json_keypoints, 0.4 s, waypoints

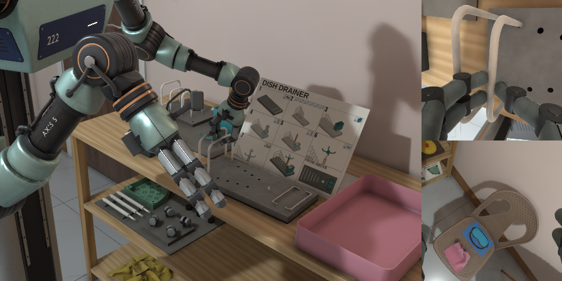R 506 -287 1231, 65 -9 -75, 41 -79 45, 126, tips 0 -75 146, 12 74 147, -12 74 147. L 267 526 921, -37 17 -91, 85 -33 -40, 5, tips 0 11 146, 12 -11 147, -12 -11 146. Base. Camera 710 -848 1606, -29 85 -43, 94 33 1
{"right": {"points": [427.9, -275.3, 1322.0, 475.7, -228.9, 1198.3, 535.9, -344.3, 1264.5], "thumb": [0.0, -74.9, 145.6], "index": [11.5, 73.7, 146.7], "middle": [-11.5, 73.7, 146.7]}, "left": {"points": [311.4, 505.6, 1031.0, 277.8, 521.7, 916.2, 256.9, 529.9, 926.2], "thumb": [0.0, 10.8, 145.6], "index": [11.5, -10.8, 146.6], "middle": [-11.5, -11.0, 146.1]}, "base": [0.0, 0.0, 0.000]}

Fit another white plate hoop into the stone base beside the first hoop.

{"right": {"points": [427.8, -275.3, 1321.9, 475.8, -229.0, 1198.3, 535.9, -344.4, 1264.7], "index": [11.5, 73.6, 146.8], "middle": [-11.5, 73.6, 146.8]}, "left": {"points": [311.5, 505.6, 1030.9, 283.8, 519.4, 913.3, 251.2, 532.2, 928.8], "thumb": [0.0, 19.5, 145.6], "index": [11.5, -18.4, 146.7], "middle": [-11.5, -18.7, 146.2]}, "base": [0.1, -0.1, 0.000]}
